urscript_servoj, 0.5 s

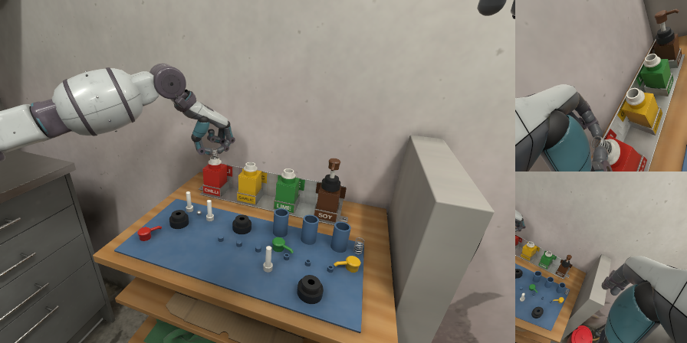R joints 131 70 -52 122 -88 108 -130, 521 -330 509, 0 0 -100, 100 0 0, 119, tips 21 -14 152, 30 130 154, 6 130 155. L joints 97 39 -59 79 70 -68 3, 909 206 137, -1 0 -100, -86 50 0, 6, tips 24 -38 133, 27 -73 135, 9 -56 79. Torso joints 451. Camera 255 -270 472, 80 40 -44, 46 -89 2
servoj([2.2813, 1.2167, -0.9155, 2.1274, -1.5318, 1.8819, -2.2667]) # right
rq_move(0) # right
set_thumb([0.021, -0.014, 0.152]) # right
set_index([0.030, 0.130, 0.154]) # right
set_middle([0.006, 0.130, 0.155]) # right
servoj([1.6865, 0.6874, -1.0320, 1.3801, 1.2151, -1.1785, 0.0585]) # left
rq_move(242) # left
set_thumb([0.024, -0.038, 0.133]) # left
set_index([0.027, -0.073, 0.135]) # left
set_middle([0.009, -0.056, 0.079]) # left
set_torso([0.451])

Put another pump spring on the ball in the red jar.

servoj([1.6714, 0.6862, -1.0331, 1.3788, 1.2074, -1.1650, 0.0570]) # left
rq_move(255) # left
set_thumb([0.024, -0.041, 0.132]) # left
set_index([0.027, -0.070, 0.134]) # left
